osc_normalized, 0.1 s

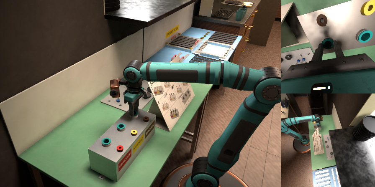R 457 92 954, 0 0 -100, -2 100 0, 34. Base. Camera -27 892 1666, 41 -73 -54, -86 -51 3

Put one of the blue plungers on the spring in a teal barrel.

[0.000, 0.000, 0.039, 0.000, 0.000, 0.000, 0.38, 0.000, 0.000, 0.000]
